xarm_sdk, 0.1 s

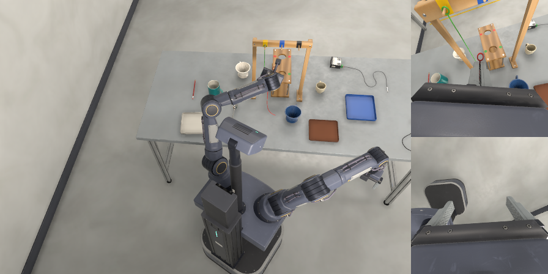R 342 -464 246, 0 0 -100, 0 -100 0, 110. L 585 176 404, 72 38 -58, 25 -92 -29, 2. Base. Camera -575 -408 1802, 38 39 -84, 59 -80 -10
right.set_servo_cartesian([342.1, -464.1, 246.1, 180.0, 0.1, 0.0])
right.set_gripper_position(850)
left.set_servo_cartesian([585.0, 175.9, 403.7, -153.6, -49.9, -5.5])
left.set_gripper_position(12)
base.move(0.0, 0.0, 0.0)

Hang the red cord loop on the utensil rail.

right.set_servo_cartesian([342.1, -464.1, 246.0, 180.1, 0.1, 0.0])
left.set_servo_cartesian([613.5, 143.6, 432.1, -144.9, -58.6, -11.6])
left.set_gripper_position(0)
base.move(0.1, -0.1, 0.0)
